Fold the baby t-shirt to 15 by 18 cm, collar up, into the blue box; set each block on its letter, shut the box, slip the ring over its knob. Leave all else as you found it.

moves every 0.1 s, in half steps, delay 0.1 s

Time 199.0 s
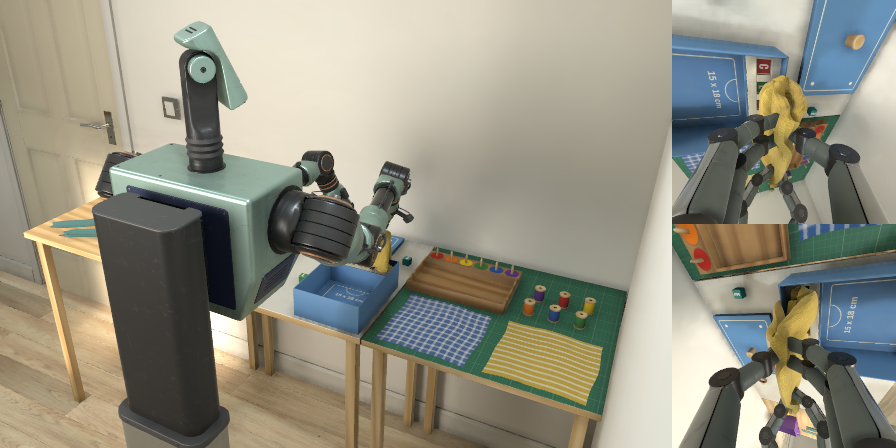C525 R538700655490591541446530421002t500489646i512509646m488509647e517656556 L515700667539591515536470588001t500509645i512490645m488493647e443656595

R483514470489500504500 L484514472489500506500
R485514469491500503500 L483516470491500505500
R485516469491500505500 L483516470491500505500
R485516469489500506500 L483514470491500505500
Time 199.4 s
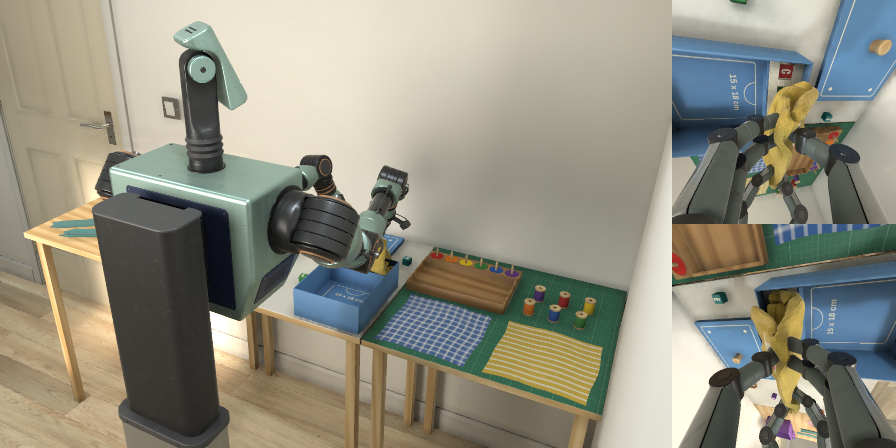C525 R535704649487593534445522419002t500490646i512509646m488509647e515659555 L512704661536593509537477590001t500509645i512490645m488493647e443659593

R485516469489500506500 L486516471489500506500
R483518470489500506500 L486518471489500506500
R484516472489500506500 L484518472489500504500
R484516474489500506500 L484518472489500504500
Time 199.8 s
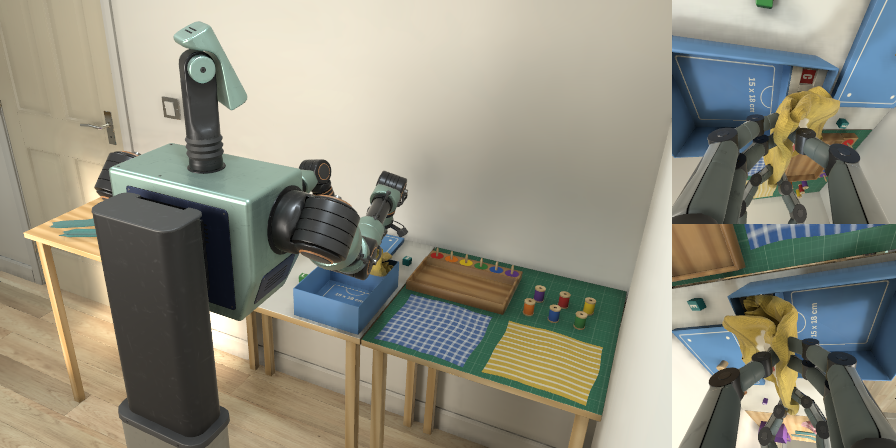C525 R532708643483595527445514418002t500490646i512509646m488509647e514662553 L509708656532595502538485592001t500509644i512490646m488493647e442662591

R486518473489500506500 L484518474489500506500
R486518473489500506500 L486518473489500506500
R486520473489500506500 L486520471489500506500
R486520473489500506500 L486518471489500506500
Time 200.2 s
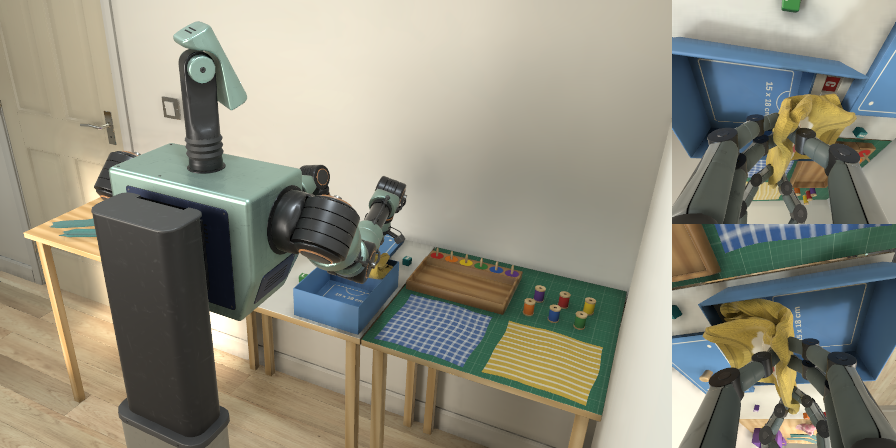C525 R529712638479596520444505417002t500490646i512509646m488509647e513664552 L506712650529596494538494592000t500509644i512490646m488493647e441664590

R486520471489498506500 L486518473489500506500
R484520472489500506500 L486518473487500507500t500479488
R484518474489500506500 L486520473487500507500
R485518476489500506500 L486520473489500506500
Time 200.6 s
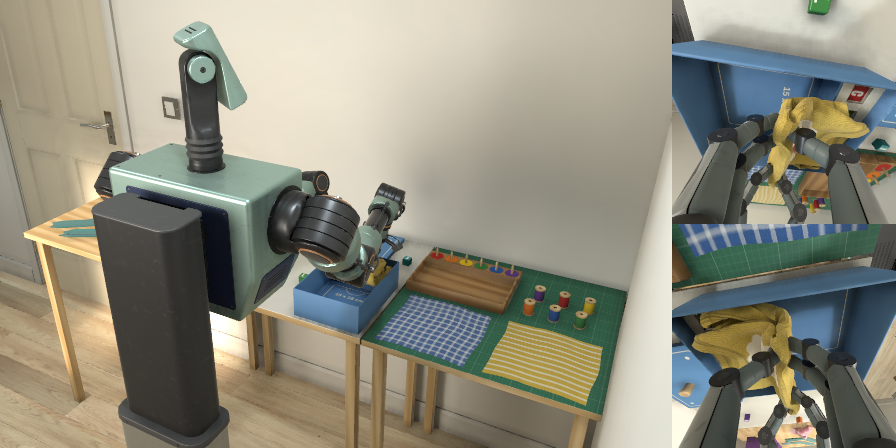C525 R526717633475596513444497417002t500490646i512509646m488509647e513665550 L503717645524596487538503593000t500509644i512490646m488493647e441665589

R487518475489500506500 L487520475491500505500
R488518477489500504500 L488516477491500505500
R489514481491500503500 L491512480491500505500
R490510484495500504500 L492510484493500505500
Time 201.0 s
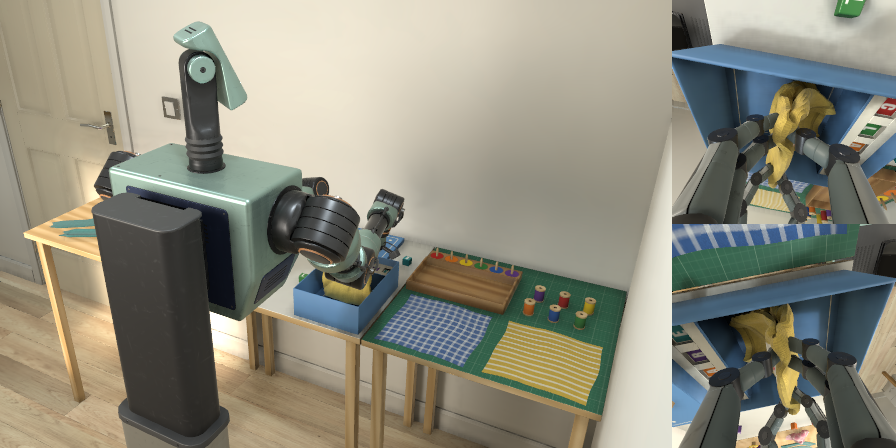C525 R523721628472596505445488418002t500490646i512509647m488510647e513666550 L501721640521596480538511592000t500509644i512490646m488493647e440667588

R491508486497500503500 L493508487
R494506489496500501500 L494506489496500501500
L495502493
R499498496
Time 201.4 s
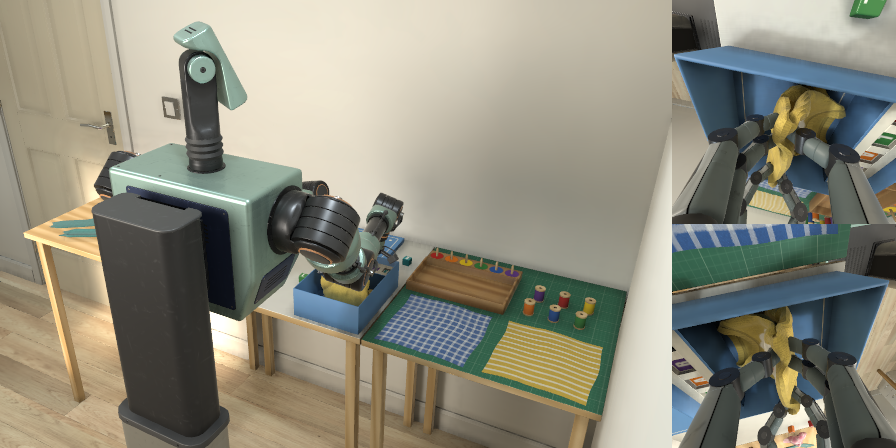C525 R522723626470595503445485418002t500490646i512509647m488510647e512667549 L500723638519595477537515592000t500509644i512490646m488493647e440667588

hold
hold
R499500496 L499498496
R495502493499500503500 L497502492498500501500
R495504491497500503500 L497504491496500501500
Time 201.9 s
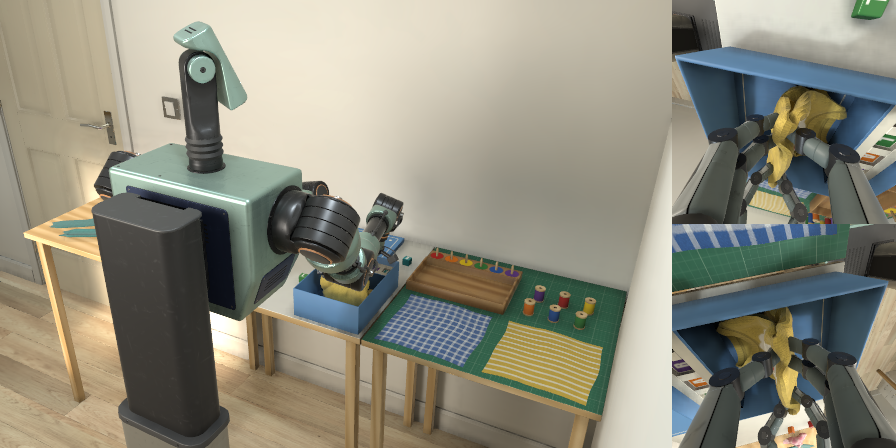C525 R522723626470595502445485418002t500490646i512509647m488510647e512667549 L500723638519595477537515592000t500509644i512490646m488493647e440667588

R495504491494500502500 L494506489496500501500
R495506491496500501500 L495506491497500503500
R494506489496500501500 L494508489497500503500
R494506489496500501500 L494504489496500501500
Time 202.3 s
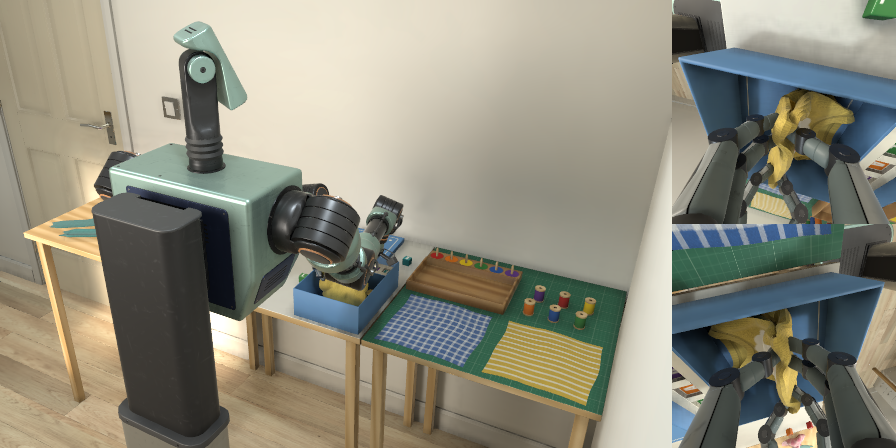C525 R521725624468595500445481418002t500490646i512509647m488510647e513667549 L499725636517595474537518591000t500508644i512490646m488493647e440667588

R494504489496500501500 L494504489496500501500
R495506491497500503500 L495506491496500501500
R494506489495500504500 L495506491494500502500
R497506491 L494506489
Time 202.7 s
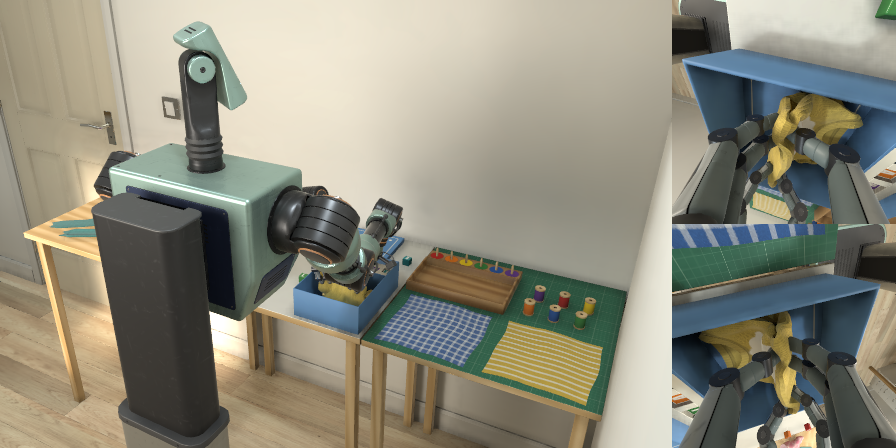C525 R520727623467594497446478419002t500490646i512509647m488510647e513667549 L498727635516594471537521591000t500508644i512489646m488493647e440667588

R495506491496500501500 L494506489497500503500
R494506489496500501500 L494506489497502503500
R494504489496500501500 L495504491496502501500
R494506489497500503500 L495506491496500501500
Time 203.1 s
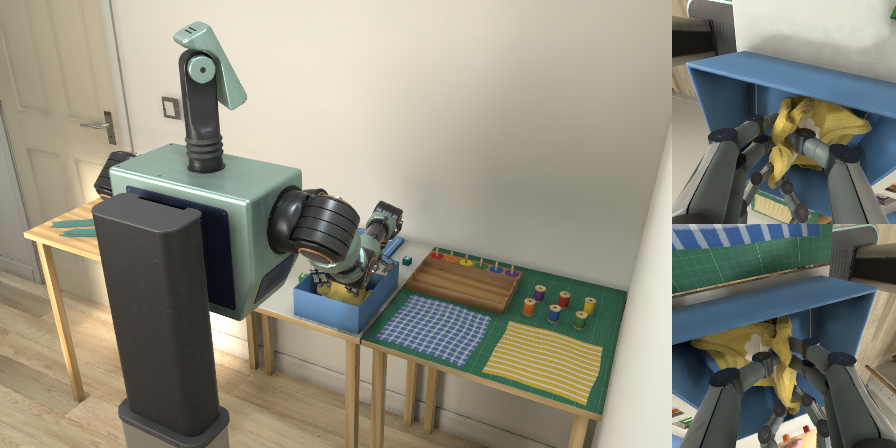C525 R519728621466594494446475420002t500490646i512509647m488510647e513667549 L497728633514594468537525590000t500508644i512489646m488493648e440667588

R494506489495500504500 L494506489494500502500
R495506491 L496506489
R495506491496500501500 L494506489497500503500
R494506489496500501500 L494506489497500503500
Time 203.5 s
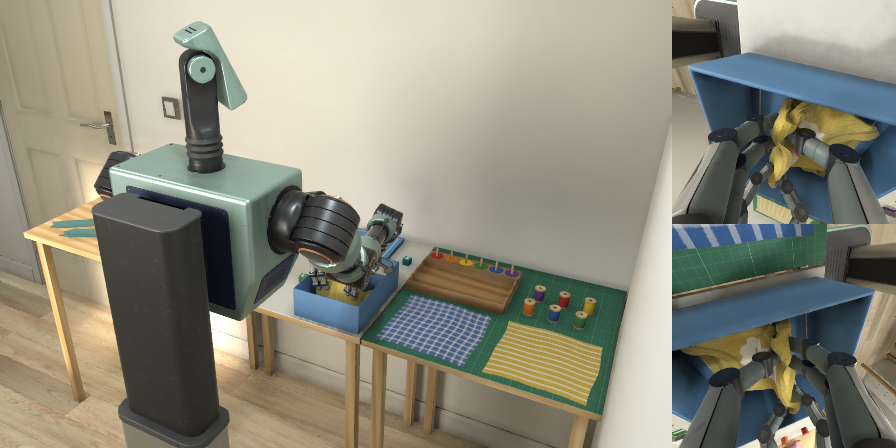C525 R518730620464593492446472420002t500490645i512509647m488510647e513666549 L496730631513593466537528589000t500508644i512489646m488493648e440667589

R494504489496500501500 L495504491496500501500
R494506489496500501500 L497506491496500501500
R494508489496500501500 L494506489496500501500
R494506489497500503500 L494506489496500501500
